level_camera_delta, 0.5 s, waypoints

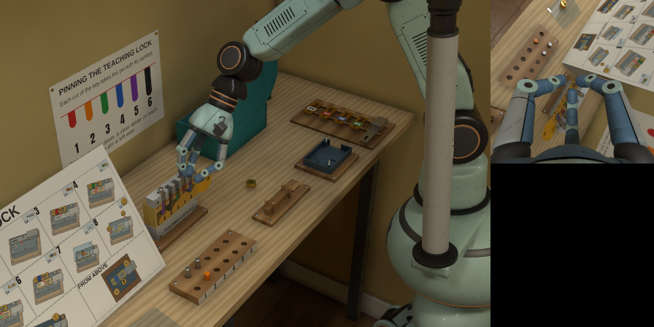R -114 892 1247, -41 80 -44, -87 -20 45, 17, tips 0 -19 145, 13 7 145, -13 7 144. Base. Camera 1101, 0 57 82, 100 0 0

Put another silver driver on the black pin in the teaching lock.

R504509475543443503508t500498502i505503502m495503502 B500500500
